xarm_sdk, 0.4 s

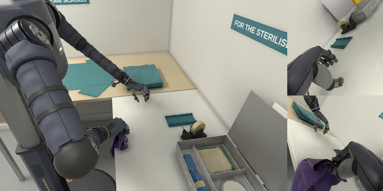R 315 -115 950, 37 30 -88, 68 55 48, 1, tips 16 34 125, 22 51 126, 4 50 126, -13 47 122, -28 49 109. L 500 165 908, 28 -25 -93, -69 62 -37, 45, tips 15 -17 124, 21 -77 126, 3 -77 125, -12 -77 121, -28 -80 109. Base. Camera 236 -794 1611, 23 80 -56, 96 -28 -1
right.set_servo_cartesian([315.2, -114.9, 949.5, 151.3, 0.0, 128.9])
right.set_gripper_position(8)
right.move_thumb(15.9, 34.3, 125.1)
right.move_index(21.7, 50.8, 125.6)
right.move_middle(3.5, 49.5, 126.1)
right.move_ring(-12.9, 47.2, 121.9)
right.move_little(-27.7, 49.4, 109.2)
left.set_servo_cartesian([500.3, 165.1, 908.2, -158.1, 0.1, -132.0])
left.set_gripper_position(402)
left.move_thumb(15.3, -16.8, 124.0)
left.move_index(21.2, -77.0, 125.5)
left.move_middle(3.5, -77.4, 125.1)
left.move_ring(-12.4, -77.4, 121.5)
left.move_little(-27.9, -79.7, 109.5)
base.move(0.0, 0.0, 0.0)

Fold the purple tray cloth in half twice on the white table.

right.set_servo_cartesian([301.1, -115.3, 948.7, 150.7, 0.1, 124.7])
right.set_gripper_position(0)
right.move_thumb(16.0, 47.4, 121.4)
right.move_index(20.6, 43.2, 122.7)
right.move_middle(4.0, 45.4, 124.1)
right.move_little(-27.7, 49.9, 109.1)
left.set_servo_cartesian([500.2, 165.1, 908.2, -158.1, 0.1, -132.0])
left.set_gripper_position(400)
left.move_thumb(15.3, -17.4, 124.0)
left.move_index(21.3, -77.1, 125.5)
left.move_middle(3.5, -77.2, 125.1)
left.move_ring(-12.4, -77.2, 121.5)
left.move_little(-27.9, -79.9, 109.5)
